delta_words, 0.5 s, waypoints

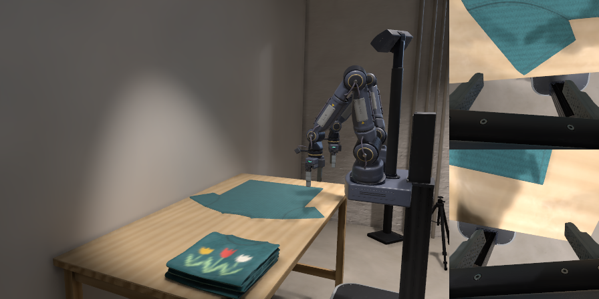R 636 433 2203, 0 100 0, 19 0 98, 110. L 424 434 1761, 0 100 1, 61 0 79, 110. Base. Camera 604, 0 16 99, 100 0 0

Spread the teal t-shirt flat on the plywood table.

R left 10 down 23 away 10 ccw 12 close 20 L right 3 down 23 near 2 cw 13 close 18 B500500500
